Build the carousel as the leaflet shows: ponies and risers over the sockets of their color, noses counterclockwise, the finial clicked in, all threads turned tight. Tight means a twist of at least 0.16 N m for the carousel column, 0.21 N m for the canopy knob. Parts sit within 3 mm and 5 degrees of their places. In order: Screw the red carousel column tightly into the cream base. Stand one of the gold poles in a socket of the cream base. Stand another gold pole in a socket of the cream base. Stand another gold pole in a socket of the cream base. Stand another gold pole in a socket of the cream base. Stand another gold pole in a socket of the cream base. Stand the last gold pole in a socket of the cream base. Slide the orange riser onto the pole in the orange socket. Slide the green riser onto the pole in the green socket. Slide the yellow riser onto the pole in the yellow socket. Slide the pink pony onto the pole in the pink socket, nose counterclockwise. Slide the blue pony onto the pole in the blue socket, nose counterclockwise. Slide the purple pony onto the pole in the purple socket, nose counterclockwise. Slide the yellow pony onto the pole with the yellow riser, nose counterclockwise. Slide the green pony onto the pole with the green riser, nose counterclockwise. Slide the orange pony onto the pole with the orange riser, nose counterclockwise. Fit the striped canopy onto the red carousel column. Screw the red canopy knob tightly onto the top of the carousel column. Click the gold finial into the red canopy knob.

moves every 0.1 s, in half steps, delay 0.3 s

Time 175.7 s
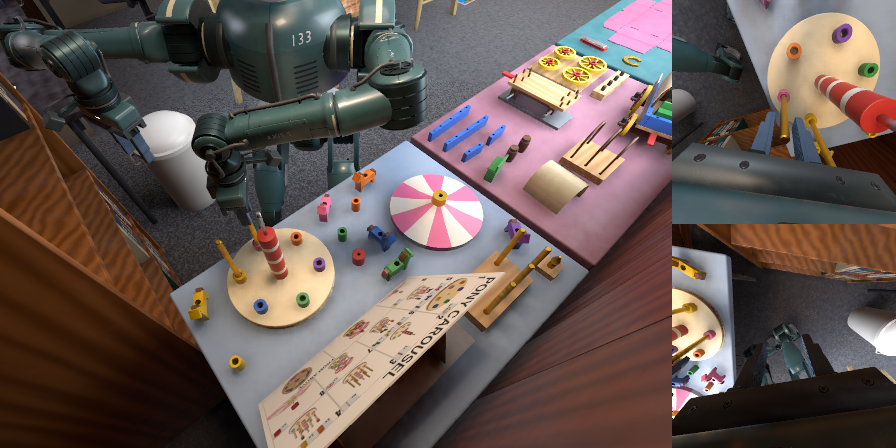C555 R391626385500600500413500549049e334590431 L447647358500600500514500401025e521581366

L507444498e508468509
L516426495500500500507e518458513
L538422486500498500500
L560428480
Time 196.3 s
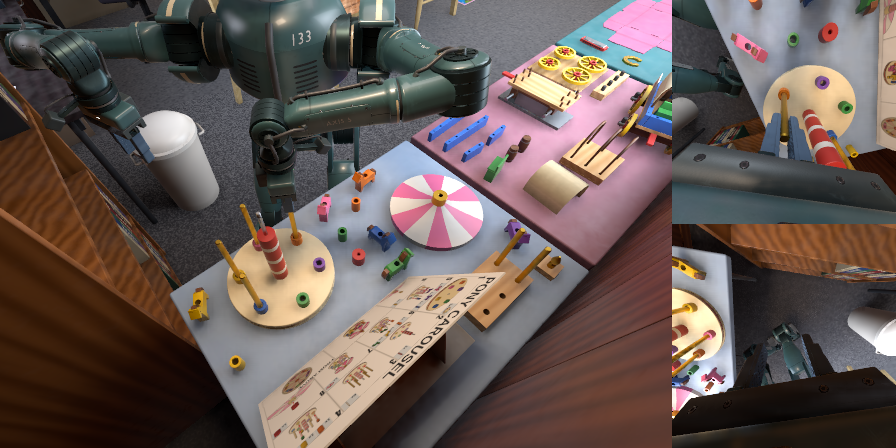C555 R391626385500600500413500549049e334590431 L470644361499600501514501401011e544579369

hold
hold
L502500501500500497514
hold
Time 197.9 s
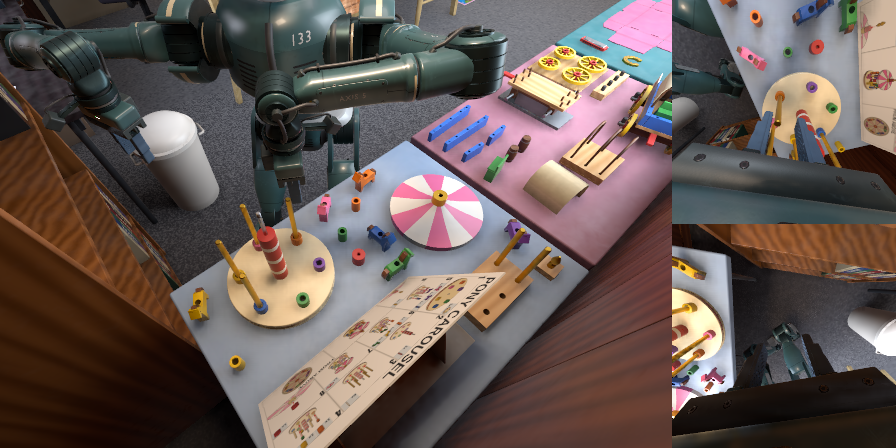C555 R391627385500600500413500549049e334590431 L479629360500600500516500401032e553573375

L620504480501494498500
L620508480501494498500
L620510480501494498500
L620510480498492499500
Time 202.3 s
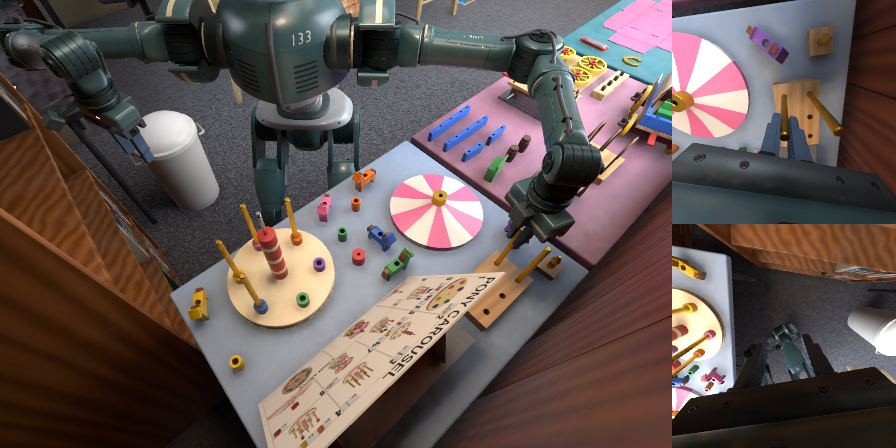C555 R391626385500600500413500549049e334590431 L586651343500600500534500406011e596597417

L472434497
L440436490500496500500
L412448484500496500500
L391468478500494500500
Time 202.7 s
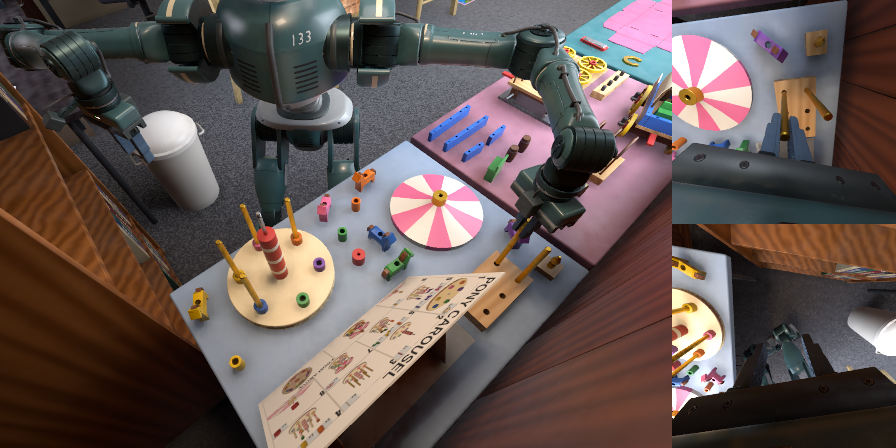C555 R391626385500600500413500549049e334590431 L585640343500600500535500406011e595594416

L381484478500492500500
L377492477500492500500e466472445
L377496477500494500500e459470439
L377496477499494502500e453472437
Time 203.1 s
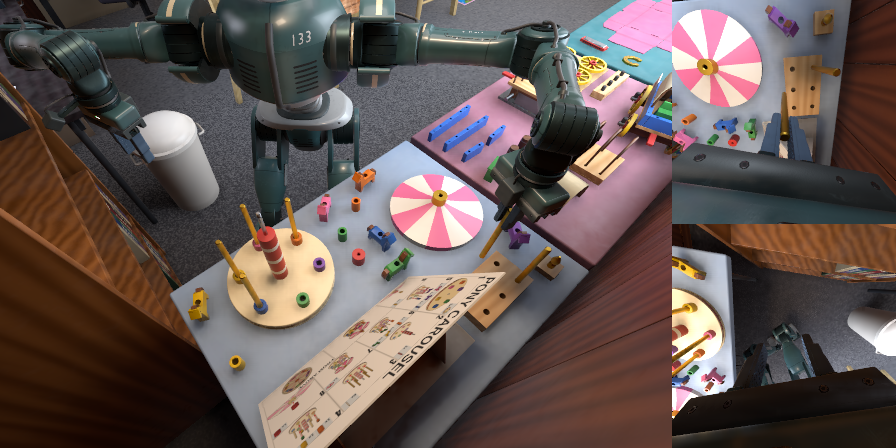C555 R391626385500600500413500549049e334590431 L566631339500600500538500407011e591589406

L375496476499494502500e447476438
L377496477500492503500e440476437
L377496477502492501500
L377496477500494500500
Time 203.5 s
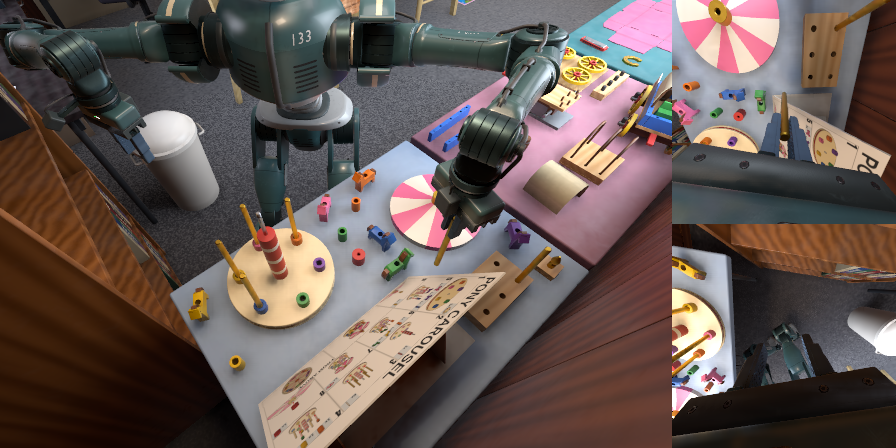C555 R391626385500600500413500549049e334590431 L540630334501600500543500409011e581583393

L377496477500494500500
L378496479499494502500
L377496477499492502500e406484452
L377498477499492502500e400486457
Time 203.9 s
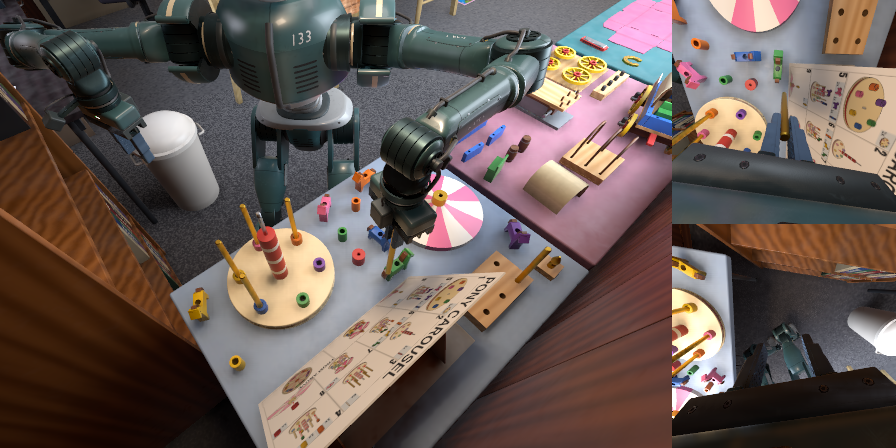C555 R391626385500600500413500549049e334590431 L514629329501600501547500412011e565579380

L381502478500494500500e396492465
L400520483
L424536485499498502500
L457538490
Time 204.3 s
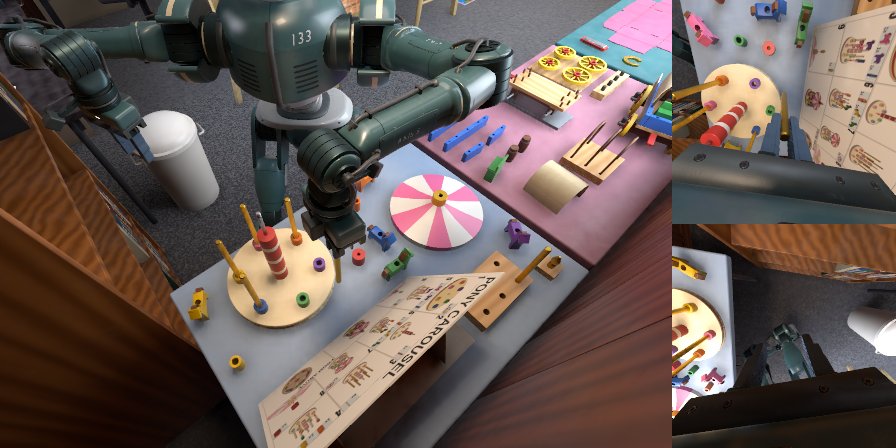C555 R391626385500600500413500549049e334590431 L488629325500600501552500415011e544577370

L484530495
L498518499
L502510501
hold
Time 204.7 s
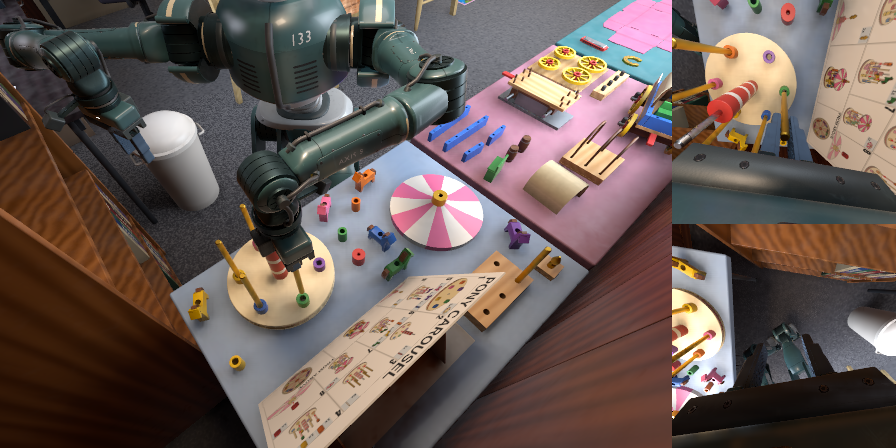C555 R391626385500600500413500549049e334590431 L475635322500600500553500415011e535581367

hold
hold
L501508498
L504516498
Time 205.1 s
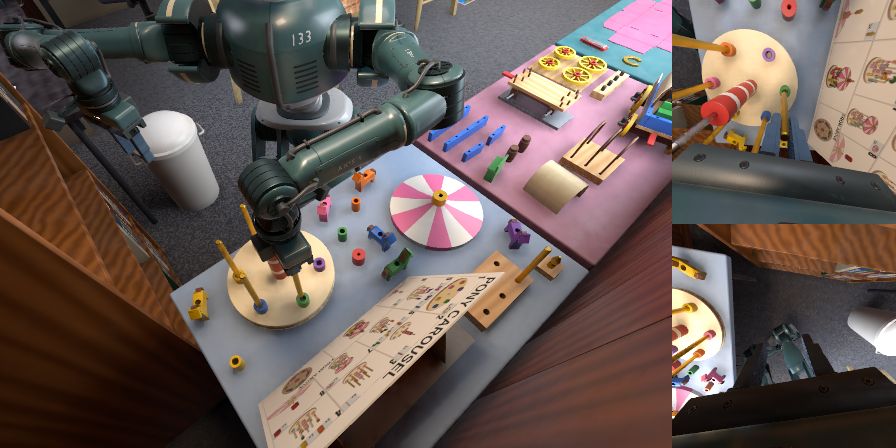C555 R391626385500600500413500549049e334590431 L475637322500600500553500415011e535581367

L504518498
L503516500
L500512500
L500510500
L500510500
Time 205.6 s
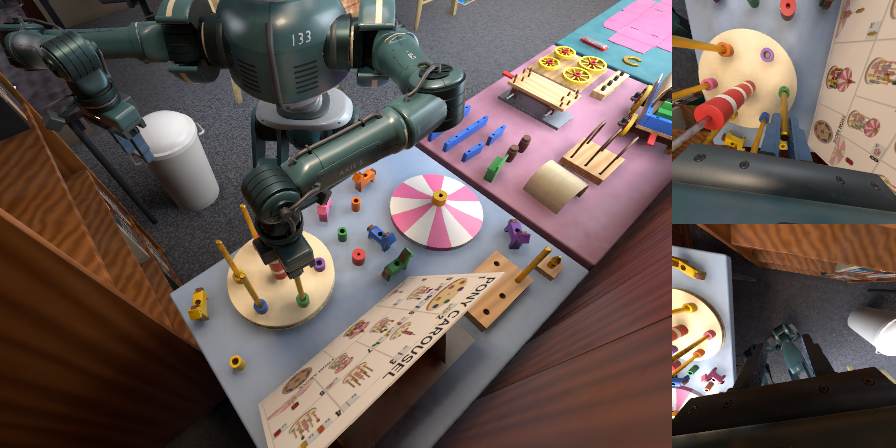C555 R391626385500600500413500549049e334590431 L475640322500600500553500415011e536583366

L499514502
L500520500
L500522500500500497500
L500520500
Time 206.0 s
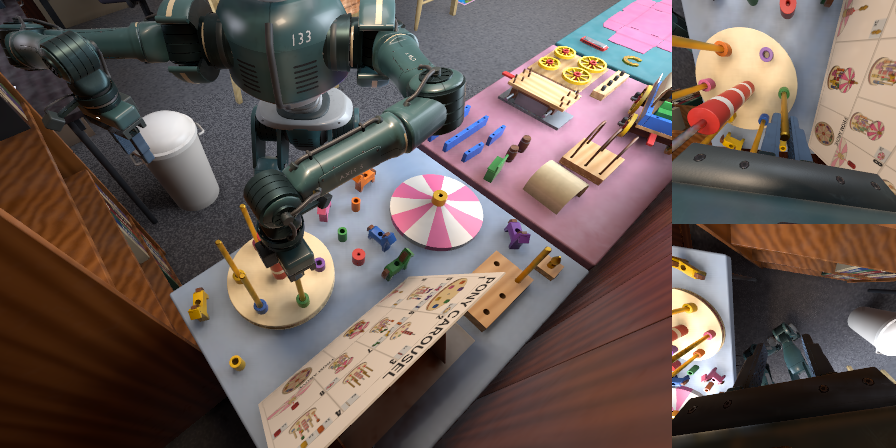C555 R391626385500600500413500549049e334590431 L475642322500600500553500415011e536584366

L500514500
hold
hold
L503506500500500500514
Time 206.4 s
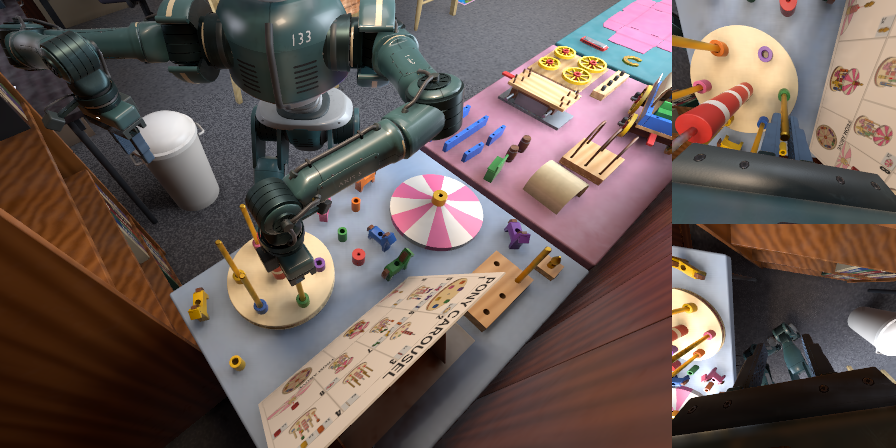C555 R391626385500600500413500549049e334590431 L475646322500600500553500415011e535586366

Le500496500
hold
hold
L497490500
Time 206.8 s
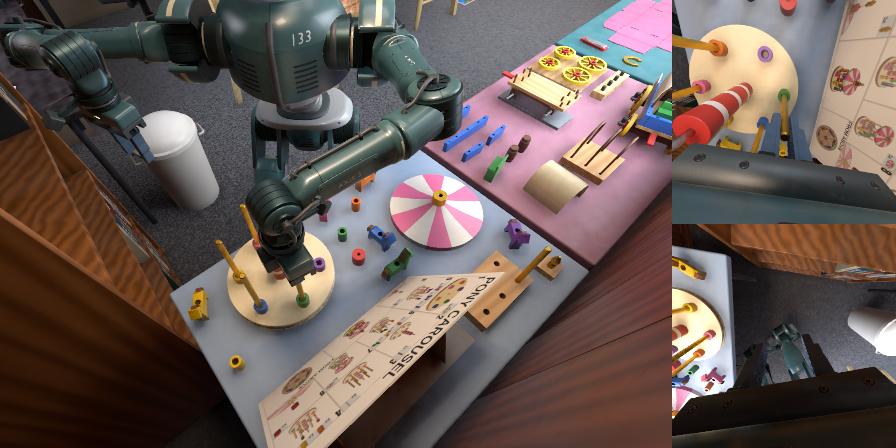C555 R391626385500600500413500549049e334590431 L475647322500600500553500415016e536586366

L498478499
L503458500
L509438502
L526428502500502500507
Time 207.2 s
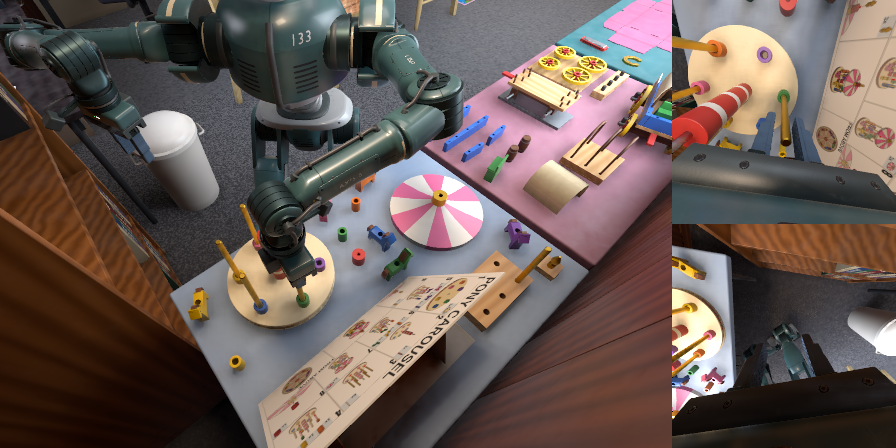C555 R391626385500600500413500549049e334590431 L475647322500600500553500415025e536585366

L549432504e537464518
L575448507500504500500
L598464509500506500500
L614482508501506498500
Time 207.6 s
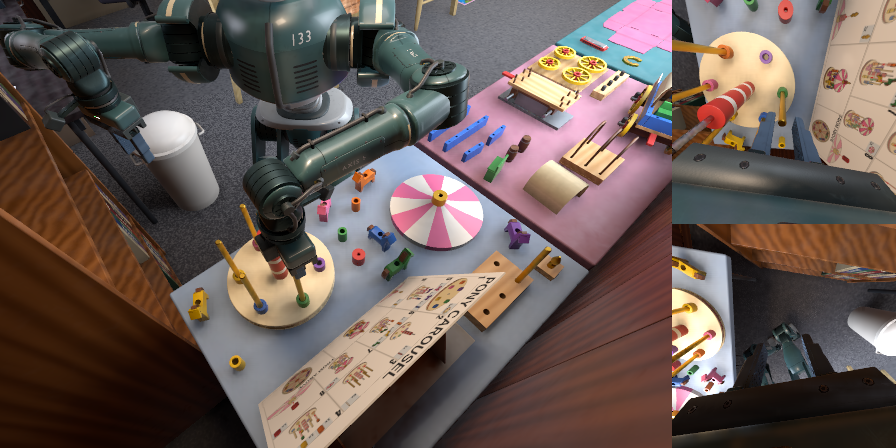C555 R391626385500600500413500549049e334590431 L477635322500600500553500415025e537581367

L621496509501506498500e588504539
L621504509501506498500e586508545
L623508510500506500500e582514547
L623510510500506500500e577516551
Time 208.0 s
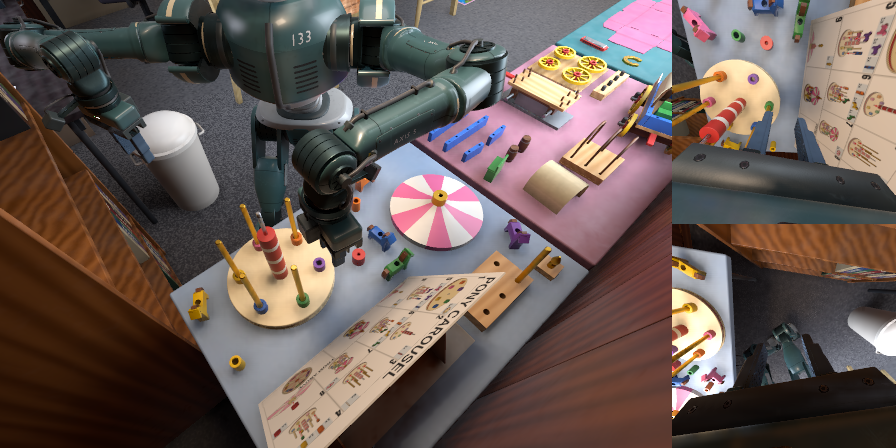C555 R391626385500600500413500549049e334590431 L500627324500600500549500413032e557578375

L623510510501506498500
L623510510501506498500
L624510508501506498500
L623510510500506500500
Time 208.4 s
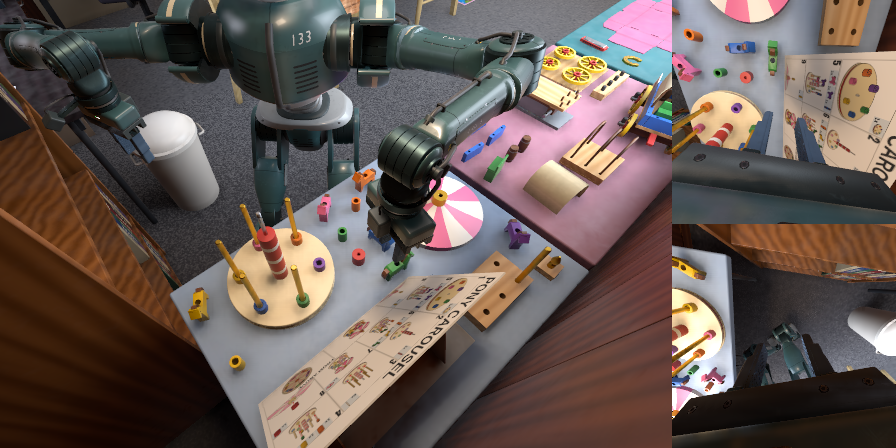C555 R391626385500600500413500549049e334590431 L525628326500600500545500411032e573581386

L623510510500506500500e544518551
L623510510500508500500e537512548
L623510510501508498500
L623510510500506497500
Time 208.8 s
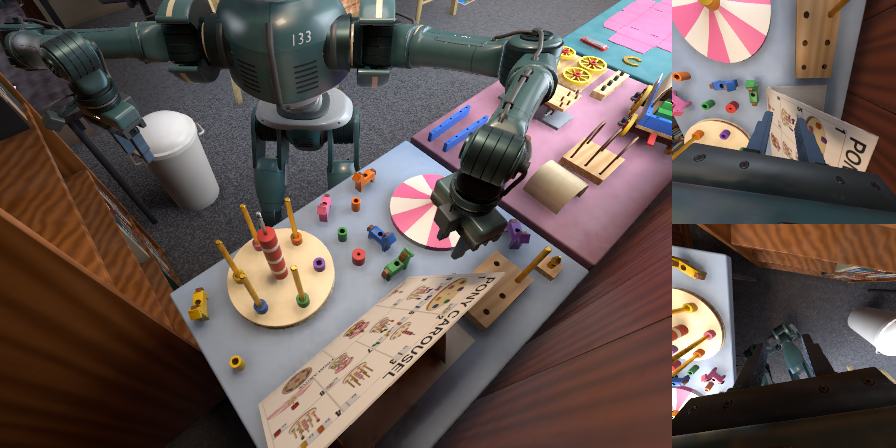C555 R391626385500600500413500549049e334590431 L551631328500600500541500409032e584586396

L623510510500506497500
L613512510
L597516508500504500500
L569520505
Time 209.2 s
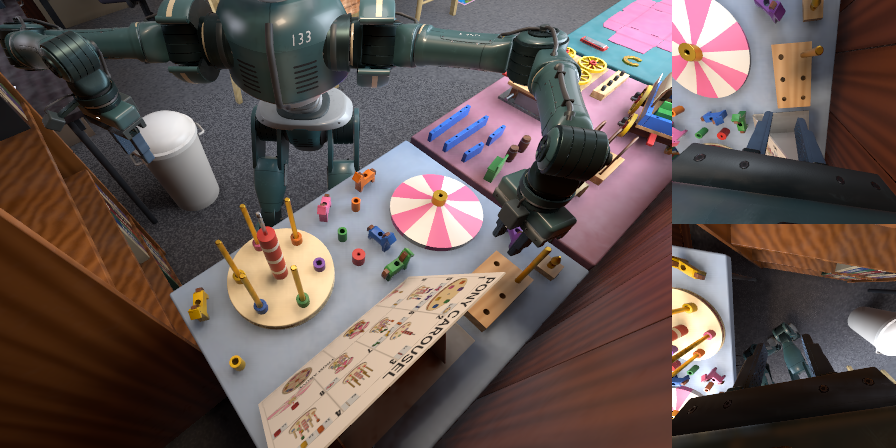C555 R391626385500600500413500549049e334590431 L577633330500600500536500407032e590589404

L536524502
L513520500
L503512500
hold
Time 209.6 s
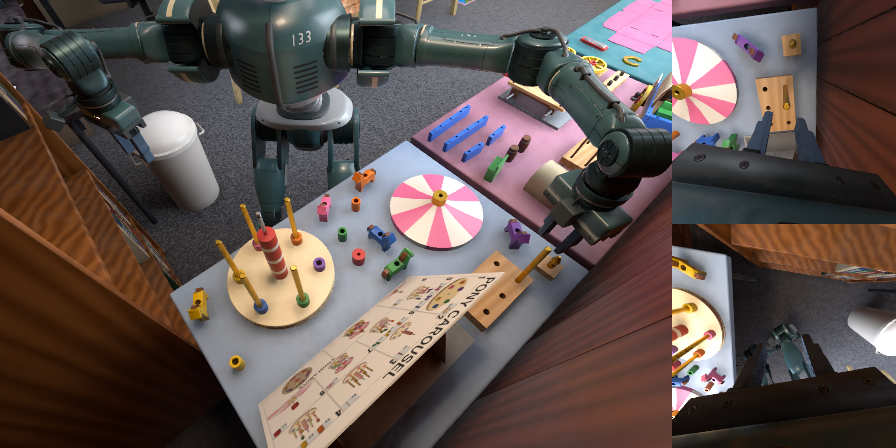C555 R391626385500600500413500549049e334590431 L594636332500600500534500406032e591591406

hold
hold
hold
L497512500
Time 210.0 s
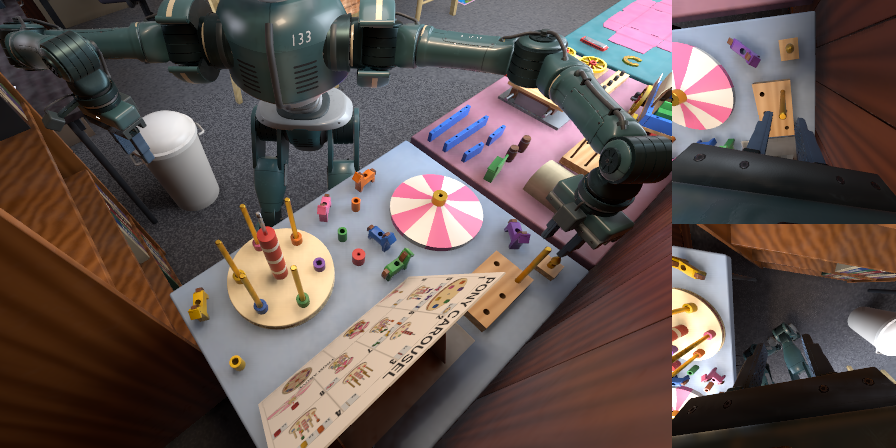C555 R391626385500600500413500549049e334590431 L596638332500600500534500406032e591592406

L496528499e502502501
L497548500e502502501
L497560500502500501500e502512501
L499552502e502514501
L500536500
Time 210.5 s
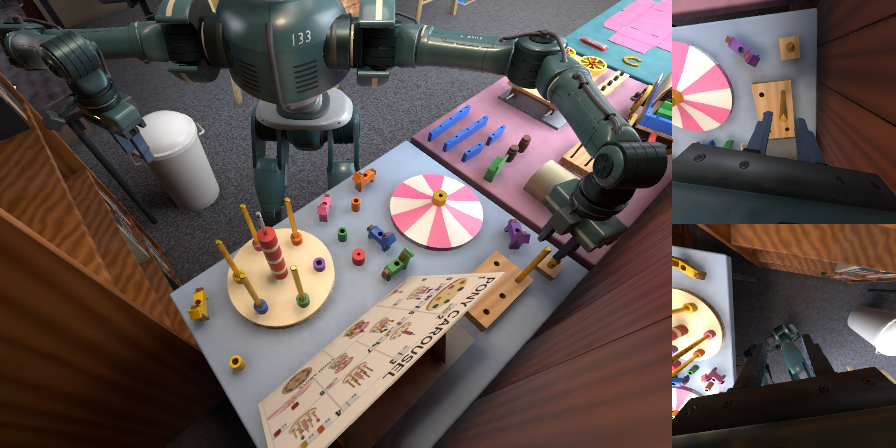C555 R391626385500600500413500549049e334590431 L595644332500600500534500406032e592592407

L500518500
hold
hold
L500500500500498500468
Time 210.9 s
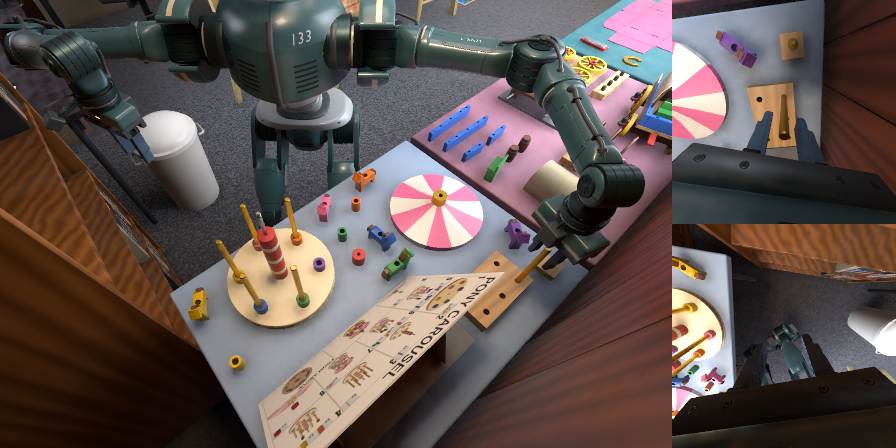C555 R391626385500600500413500549049e334590431 L595652332500600501534501406032e592594407

hold
L500500500500500500500
hold
hold
hold
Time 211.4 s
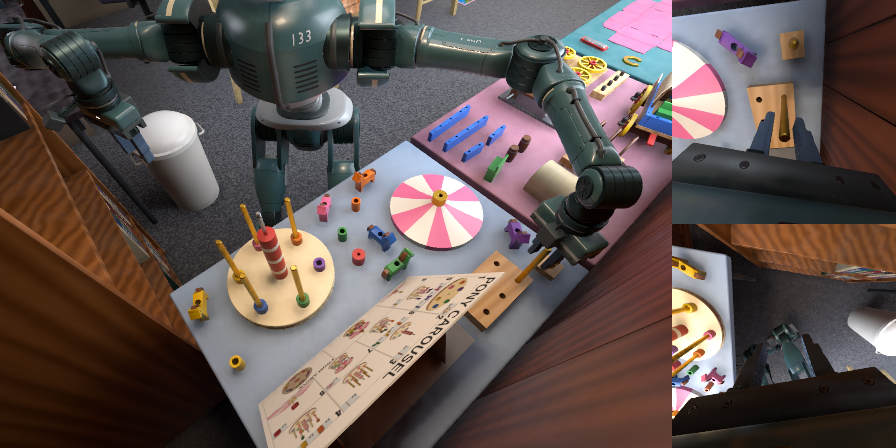C555 R391626385500600500413500549049e334590431 L595652332500600501535501406018e592594407

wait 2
L500490500
L500478500
L498464499
L497456500
